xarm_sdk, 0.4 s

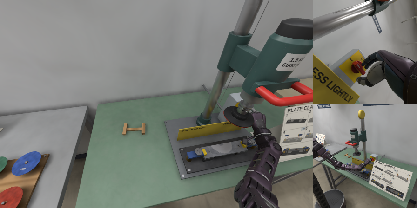R 549 -532 162, 86 -21 -45, 48 6 88, 31, tips 12 17 104, 20 61 106, 5 61 105, -8 34 56, -18 32 50. Base. Camera 134 -9 668, 72 -6 -69, -8 -100 0
arm.set_servo_cartesian([548.9, -531.5, 161.8, 117.4, 9.0, 80.8])
arm.set_gripper_position(329)
arm.move_thumb(12.3, 17.5, 104.3)
arm.move_index(19.7, 61.2, 105.8)
arm.move_middle(5.4, 61.4, 105.5)
arm.move_ring(-7.9, 33.6, 55.7)
arm.move_little(-17.6, 32.4, 49.7)
base.move(0.0, 0.0, 0.0)

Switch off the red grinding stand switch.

arm.set_servo_cartesian([453.8, -548.8, 179.1, 126.9, 3.8, 93.9])
arm.set_gripper_position(647)
arm.move_thumb(12.3, 2.4, 104.3)
arm.move_index(19.6, 76.5, 105.3)
arm.move_middle(5.4, 76.4, 105.5)
arm.move_little(-17.3, 32.3, 49.0)
base.move(0.1, 0.0, 0.0)
